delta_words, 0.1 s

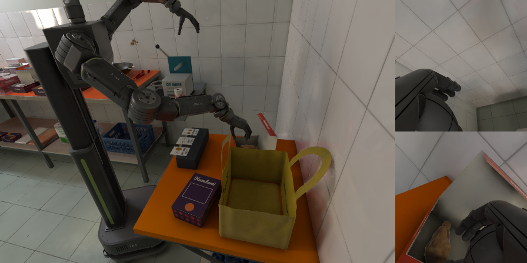R 149 530 782, 6 100 -1, 99 -6 -11, 36, tips 12 15 105, 18 64 105, 3 63 106, -10 64 102, -23 66 92. L -58 141 1202, 0 100 0, -98 0 -19, 81, tips 13 10 103, 18 -89 104, 3 -90 105, -11 -90 102, -24 -88 86. Base. Camera 622, -4 53 85, 100 8 0

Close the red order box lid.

R right 33 down 10 away 30 ccw 2 tipleft 1 open 1t500500500m500501500r500500500l500500500 L away 1 tipaway 0 B500500500
